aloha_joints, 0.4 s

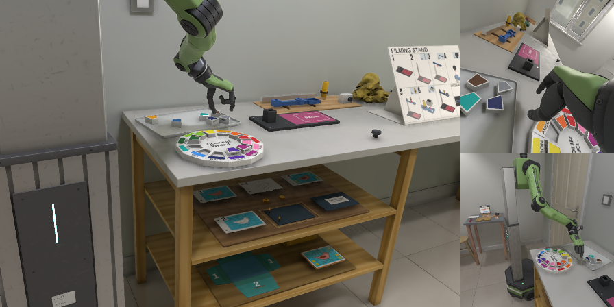R joints -16 44 73 -69 116, 253 -620 84, 4 -16 -99, -28 -95 14, 28, tips 15 17 124, 15 76 126, 6 44 74, -10 40 66. Torso joints 888. Base. Camera -940 90 488, 78 -49 -38, -51 -86 6
[-0.283, 0.776, 1.273, -1.209, 2.025, 0.29, 0.015, 0.017, 0.124, 0.015, 0.076, 0.126, 0.006, 0.044, 0.074, -0.010, 0.040, 0.066, 0.888, 0.000, 0.000, 0.000]

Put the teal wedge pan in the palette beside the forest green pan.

[0.138, 0.726, 1.049, -1.459, 1.815, 0.29, 0.015, 0.017, 0.124, 0.015, 0.077, 0.126, 0.006, 0.044, 0.074, -0.010, 0.040, 0.066, 0.888, 0.000, 0.000, 0.000]
